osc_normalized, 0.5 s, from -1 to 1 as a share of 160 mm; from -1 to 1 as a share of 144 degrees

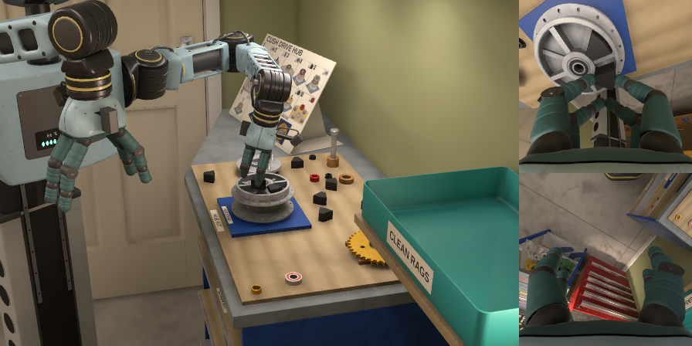R 560 -191 372, 0 0 -100, 0 100 0, 112, tips 19 -66 131, 19 66 131, -19 66 131, -19 -66 131. L 313 344 135, -17 -12 -98, 59 -81 0, 23, tips 18 19 130, 19 -20 131, -19 -7 127, -19 7 126. Base. Camera 1347 -639 785, -65 64 -41, 70 72 0

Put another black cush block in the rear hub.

[0.000, 0.000, 0.000, 0.000, 0.000, 0.000, -1.00, 0.000, 0.000, 0.000, 0.000, 0.000, 0.000, 0.000, 0.000, 0.000, 0.000, 0.000, 0.000, 0.007, 0.005, -0.076, -0.001, 0.001, 0.010, 0.85, 0.000, 0.000, 0.000, 0.000, 0.000, 0.000, 0.000, 0.000, 0.000, 0.000, 0.000, 0.000, 0.000, 0.000, 0.000]
